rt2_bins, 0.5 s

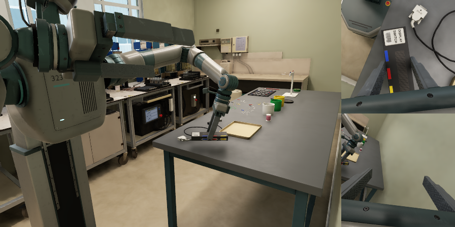R 554 -94 452, 42 90 -13, 84 -33 42, 128. L 395 494 64, -28 -14 -95, -44 90 0, 60. Camera 790 -443 465, -53 80 -28, 84 54 -5

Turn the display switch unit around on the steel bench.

0 128 128 128 128 128 128 0 127 123 125 128 128 202 156
